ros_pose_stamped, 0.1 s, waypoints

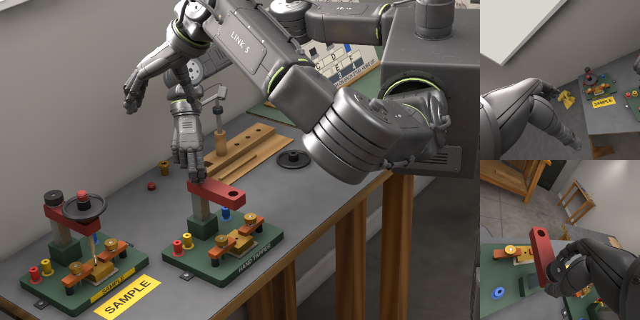R 510 23 174, 0 0 -100, -30 95 0, 46, tips 13 10 105, 20 68 105, 6 69 105, -8 34 55, -18 33 50. L 441 311 472, 0 0 -100, -100 0 0, 81, tips 13 10 103, 18 -89 104, 3 -90 105, -11 -90 102, -24 -88 86. Base. Camera 3 1350 1010, 26 -83 -50, -96 -26 -7
right_pose: {position: {x: 0.5097, y: 0.0226, z: 0.1740}, orientation: {x: -0.154, y: 0.988, z: 0.000, w: 0.000}}
right_gripper: {position: 0.0462}
right_thumb: {thumb_x: 0.0132, thumb_y: 0.0098, thumb_z: 0.1047}
right_index: {index_x: 0.0195, index_y: 0.0684, index_z: 0.1052}
right_middle: {middle_x: 0.0057, middle_y: 0.0686, middle_z: 0.1053}
right_ring: {ring_x: -0.0081, ring_y: 0.0338, ring_z: 0.0552}
right_little: {little_x: -0.0177, little_y: 0.0327, little_z: 0.0498}
left_pose: {position: {x: 0.4405, y: 0.3110, z: 0.4717}, orientation: {x: 0.708, y: -0.707, z: 0.001, w: 0.001}}
left_gripper: {position: 0.0806}
left_thumb: {thumb_x: 0.0126, thumb_y: 0.0104, thumb_z: 0.1033}
left_index: {index_x: 0.0177, index_y: -0.0890, index_z: 0.1043}
left_middle: {middle_x: 0.0033, middle_y: -0.0895, middle_z: 0.1052}
left_ring: {ring_x: -0.0105, ring_y: -0.0901, ring_z: 0.1021}
left_little: {little_x: -0.0237, little_y: -0.0879, little_z: 0.0857}
base: {forward: 0.0000, left: 0.0000, turn_left: 0.000}

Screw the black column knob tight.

right_pose: {position: {x: 0.5094, y: 0.0226, z: 0.1737}, orientation: {x: -0.081, y: 0.997, z: 0.000, w: -0.001}}
right_gripper: {position: 0.0311}
right_thumb: {thumb_x: 0.0125, thumb_y: 0.0167, thumb_z: 0.1047}
right_index: {index_x: 0.0195, index_y: 0.0595, index_z: 0.1052}
right_middle: {middle_x: 0.0057, middle_y: 0.0596, middle_z: 0.1053}
right_ring: {ring_x: -0.0081, ring_y: 0.0337, ring_z: 0.0550}
right_little: {little_x: -0.0176, little_y: 0.0328, little_z: 0.0497}
left_pose: {position: {x: 0.4407, y: 0.3112, z: 0.4716}, orientation: {x: 0.708, y: -0.706, z: -0.001, w: 0.000}}
base: {forward: 0.0002, left: 0.0001, turn_left: -0.001}
